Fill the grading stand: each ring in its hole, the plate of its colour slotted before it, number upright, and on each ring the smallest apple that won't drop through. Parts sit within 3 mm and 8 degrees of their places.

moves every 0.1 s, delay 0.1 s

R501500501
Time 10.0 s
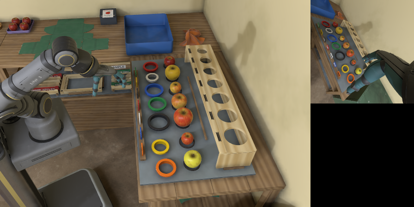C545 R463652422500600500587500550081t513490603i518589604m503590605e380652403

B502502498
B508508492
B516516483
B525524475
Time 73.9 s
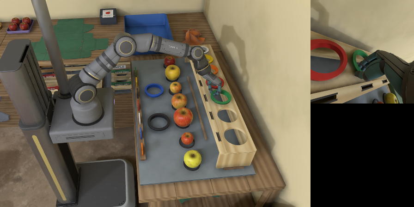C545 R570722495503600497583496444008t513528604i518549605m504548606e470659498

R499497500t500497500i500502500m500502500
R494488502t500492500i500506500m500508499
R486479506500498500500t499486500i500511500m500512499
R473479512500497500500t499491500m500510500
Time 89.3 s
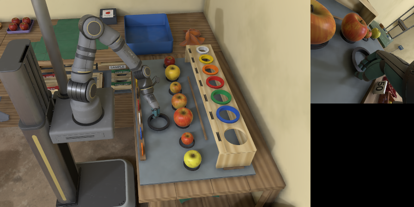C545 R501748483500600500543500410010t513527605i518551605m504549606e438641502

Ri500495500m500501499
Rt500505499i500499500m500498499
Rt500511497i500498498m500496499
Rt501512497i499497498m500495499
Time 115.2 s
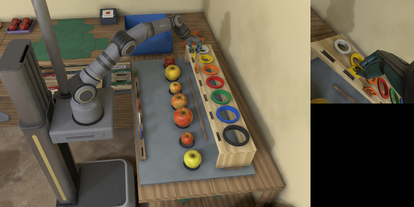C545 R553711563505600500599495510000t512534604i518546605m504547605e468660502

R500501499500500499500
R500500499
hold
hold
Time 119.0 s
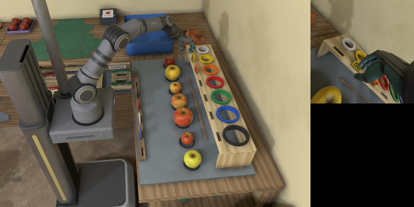C545 R540711563507600500599493510021t512523605i518556605m503556605e462652500

R427517500500500503500
R426520500
R426522500500500503500
R426524500499500503500
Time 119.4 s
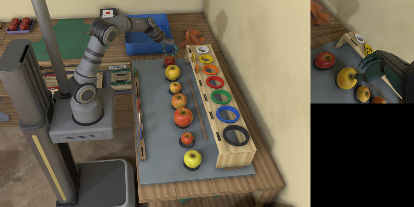C545 R518716563505600501599495510021t512522605i518556605m503556605e450643497

R427526500499500503500
R428528500499500503500
R429529500500500503500
R432531500500500503500
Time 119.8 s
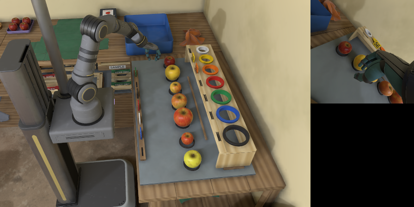C545 R495724564503600500599497510021t512522605i518556605m503556605e442639496

R437532500
R451532499
R467529499
R483521499500500501500
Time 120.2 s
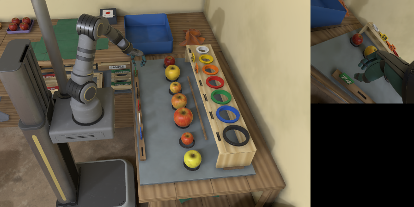C545 R477734564501600500599499510021t512522605i518556605m503556605e438638497

hold
R498505499
hold
hold
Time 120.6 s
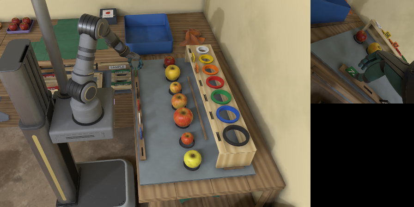C545 R474738564500600500599500510021t512522605i518556605m503556605e438639500

hold
R501507499t501507500i500494500m500495500
R502515499500501500500
R502519499i500494500m500495500
R501518500t500506500i500494500m500495500
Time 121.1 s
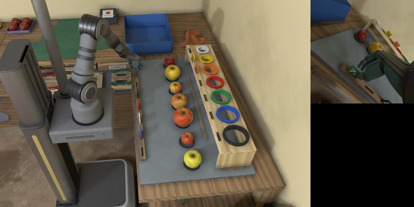C545 R474740564500600500600500510012t513528605i518552606m504552605e438640501

R501512500t500505500i500494500m500495500
Rt500505500i500494500m500495500
Rt500505500i500494500m500494500
Rt500500499i499499499m500494499
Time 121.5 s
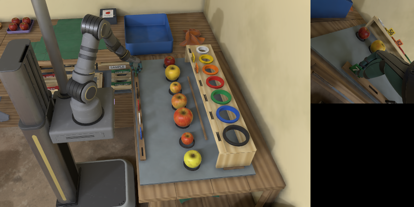C545 R474744564500600500600500509003t513532605i518546606m504547606e440642504

Rt500505498i499496498m500499499
Rt501510496i499494497m500499498
Rt501515495i499492497m500499498
hold
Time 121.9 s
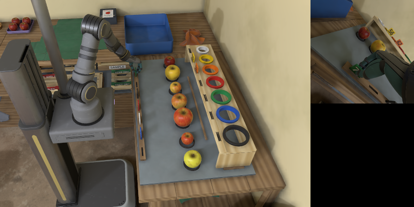C545 R474744564500600500600500509001t513532605i518545605m503546605e440642504

Rt501513496m500497499
Rt501512496i500491497
R501498498
R506488494
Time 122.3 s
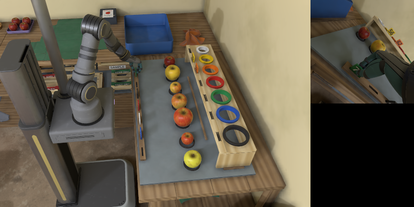C545 R474744564500600500600500509000t513533605i518546606m503547605e440642504

R513476488
R526466477
R538462466
R546460458500500499500
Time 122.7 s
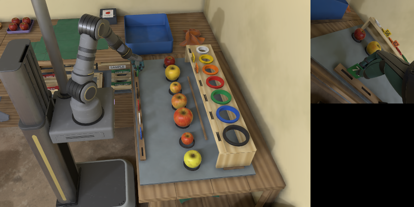C545 R478738560500600500600500509001t513533605i518545606m503547606e439639499

R550460455
R550460455
R549460456500500499500
R548462457
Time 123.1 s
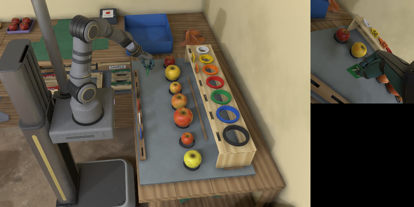C545 R493726547501600500600499509001t513533605i518545606m503547606e434635488

R547464457500500498500
R547467457t501511496m501495498
R548470457
R550474455
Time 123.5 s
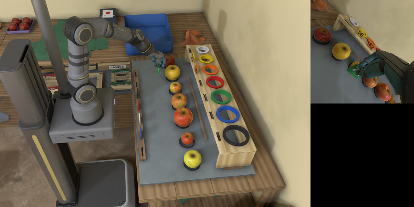C545 R507715535502600500600498509000t513533605i518545606m503547606e430633481

R551478455500499499500
R552484453500499498500
R553489452
R553494451500500498500
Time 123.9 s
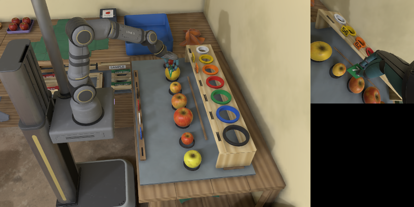C545 R523709521503600501599497510001t513533605i518545606m504547606e432633479

R554497451
R554500451500500498500
R555502450
R555502450
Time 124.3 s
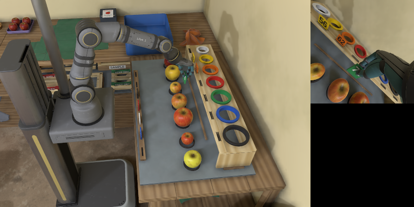C545 R539708507504600501599496510001t513533605i518545606m504547606e440635479

R554501451
R549500456500500498500
R542501462
R529507473
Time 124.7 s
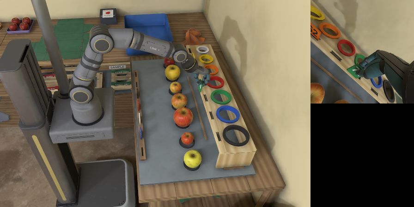C545 R555708492505600501599495510000t513533605i518545606m504547606e452639477

R517512484
R508512492
R503508497
hold
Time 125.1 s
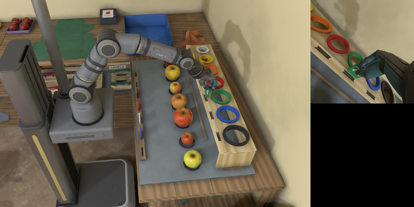C545 R561711487506600501599494510000t513533605i518545606m504547606e458642474

hold
hold
R500500500
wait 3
R500500499
R499502499498501498500t502512496m500495497
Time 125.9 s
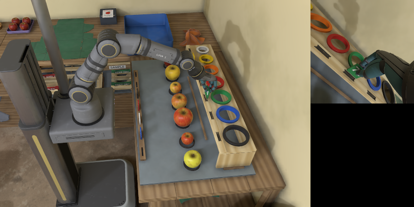C545 R561712487506600501599494510000t513533605i518545606m504547606e458643474

R498505500497503495500
R497507501495504493500
R496507502495504492500
R497507501496503494500
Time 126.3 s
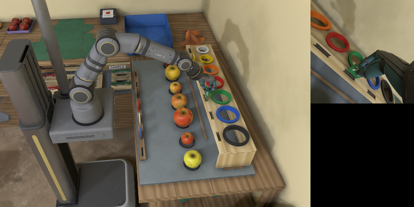C545 R561713487510600498599491508000t513533605i518545606m504546605e457642476

R498507500
R499507500
R500508500m500497499
R500507500
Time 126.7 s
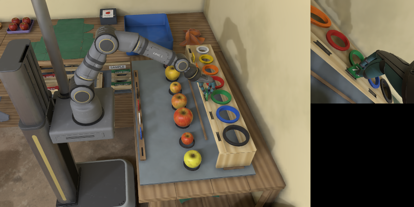C545 R560715487515599494599485506000t513533605i518545606m504546605e456641479

R500500500
hold
hold
hold
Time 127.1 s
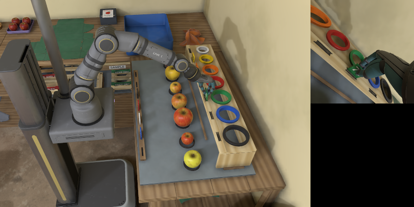C545 R560715487515599494599485506000t513533605i518545606m504546605e456641480

hold
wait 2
R500496500
R500493500
R501489499
